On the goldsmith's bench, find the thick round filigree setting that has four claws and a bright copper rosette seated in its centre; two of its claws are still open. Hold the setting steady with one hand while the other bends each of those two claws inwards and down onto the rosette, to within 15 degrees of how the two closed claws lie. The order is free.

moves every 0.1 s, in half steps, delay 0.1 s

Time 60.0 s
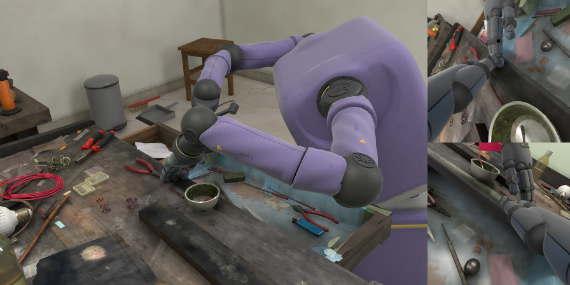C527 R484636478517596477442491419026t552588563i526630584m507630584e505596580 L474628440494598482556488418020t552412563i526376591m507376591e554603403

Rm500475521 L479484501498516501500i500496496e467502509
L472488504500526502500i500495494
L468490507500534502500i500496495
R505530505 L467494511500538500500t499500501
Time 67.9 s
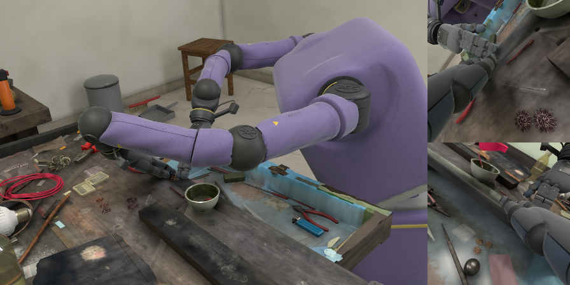C527 R484636478517596478442491419026t552588563i526630584m507630584e505596580 L447629450479598500432485429027t551412563i526369583m507369583e508600434

hold
hold
Li500506507
hold
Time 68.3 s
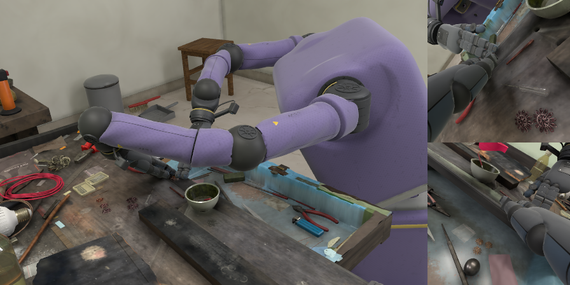C527 R484636478517596478442491419026t552588563i526630584m507630584e505596580 L447629450479598500431485429027t551412563i526369584m507369584e508600434

hold
hold
hold
L500506498495504503500i500506507
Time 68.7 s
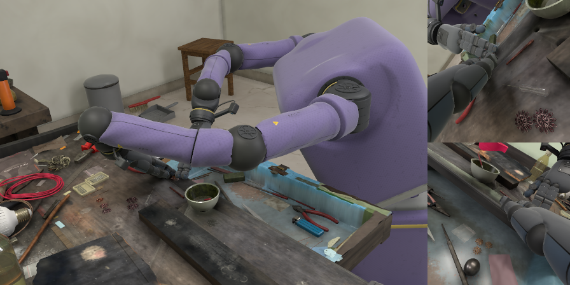C527 R484636478517596478442491419026t552588563i526630584m507630584e505596580 L447629450479598500431485429027t551412563i526370584m507370584e508600434

L501508496
L501508494
hold
L503508495i500507508
